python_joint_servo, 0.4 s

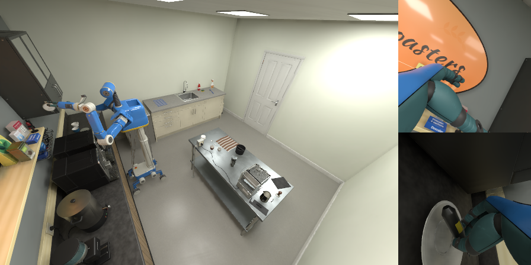R joints 54 52 -113 89 -35 -41 99, 547 -248 963, 45 -26 -85, 70 69 16, 16, tips 15 29 124, 21 61 126, 4 58 125. L joints 61 66 28 105 83 -82 80, 455 307 1857, 42 -90 -14, -87 -36 -32, 96, tips 15 12 123, 21 -106 124, 4 -106 125. Torso joints 925. Base. Camera 160 1696 2400, -49 -60 -63, -81 59 6
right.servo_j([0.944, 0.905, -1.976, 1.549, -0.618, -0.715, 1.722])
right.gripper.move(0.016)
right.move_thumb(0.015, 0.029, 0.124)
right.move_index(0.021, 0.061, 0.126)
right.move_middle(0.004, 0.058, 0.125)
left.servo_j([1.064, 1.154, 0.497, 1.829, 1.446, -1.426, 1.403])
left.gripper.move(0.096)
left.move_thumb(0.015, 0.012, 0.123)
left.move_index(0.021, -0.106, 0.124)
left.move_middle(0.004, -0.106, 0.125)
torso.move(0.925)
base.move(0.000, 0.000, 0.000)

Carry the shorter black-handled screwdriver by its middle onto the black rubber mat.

right.servo_j([1.087, 1.090, -2.031, 1.821, -0.523, -0.747, 1.631])
right.gripper.move(0.001)
right.move_thumb(0.016, 0.043, 0.120)
right.move_index(0.020, 0.051, 0.123)
right.move_middle(0.004, 0.054, 0.123)
left.servo_j([1.066, 1.156, 0.496, 1.830, 1.447, -1.426, 1.405])
